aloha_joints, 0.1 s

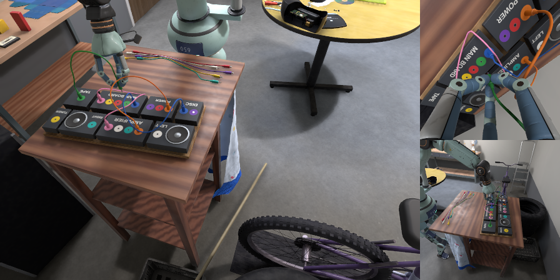R joints 5 28 80 11 48 -28, 617 -17 1001, 28 11 -95, 91 29 30, 5, tips 0 -9 146, 10 4 146, -10 6 146. Torso joints 245. Base. Camera 1146 456 1478, -60 -21 -77, -27 96 -5
[0.079, 0.487, 1.394, 0.191, 0.836, -0.494, 0.03, 0.000, -0.009, 0.146, 0.010, 0.004, 0.146, -0.010, 0.006, 0.146, 0.245, 0.000, 0.000, 0.000]

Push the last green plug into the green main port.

[0.051, 0.481, 1.401, 0.076, 0.819, -0.185, 0.06, 0.000, 0.008, 0.136, -0.012, -0.008, 0.130, 0.012, -0.007, 0.130, 0.245, 0.000, 0.000, 0.000]
